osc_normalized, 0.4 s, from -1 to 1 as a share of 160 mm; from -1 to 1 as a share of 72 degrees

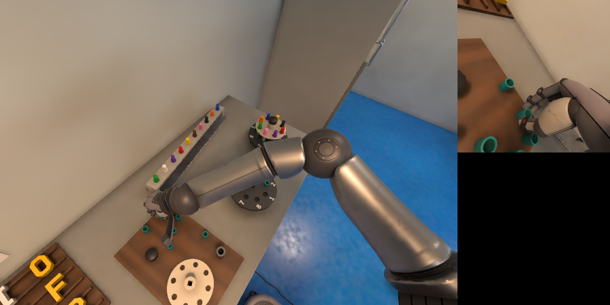R 609 -65 30, 0 0 -100, 98 18 0, 11, tips 13 25 105, 21 48 106, 6 50 106, -9 34 55. Base. Camera 354 31 630, 30 -54 -79, -82 -57 8

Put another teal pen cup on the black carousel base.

[-0.072, -0.165, 0.267, 0.001, 0.001, 0.054, 1.00, 0.004, 0.043, -0.004, -0.004, 0.009, -0.003, -0.004, -0.027, -0.009, 0.000, -0.001, -0.016, 0.000, 0.000, 0.000]
